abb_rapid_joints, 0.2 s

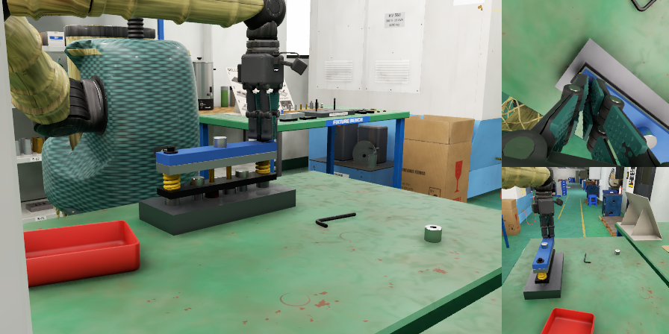R joints 117 29 84 115 -66 -87 -121, 575 32 999, 1 0 -100, 42 -91 0, 6. Torso joints 478. Base. Camera 1379 -571 1125, -80 57 -19, 58 81 0
MoveAbsJ [117.2,28.9,84.4,115.0,-65.6,-87.3,-120.6], vmax, fine, tool0;
g_MoveTo 6.5;
Set_torso [477.6];
Set_base [0.0,0.0,0.0];

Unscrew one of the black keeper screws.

MoveAbsJ [119.1,28.7,82.3,115.0,-64.5,-85.8,-109.3], vmax, fine, tool0;
g_MoveTo 16.6;
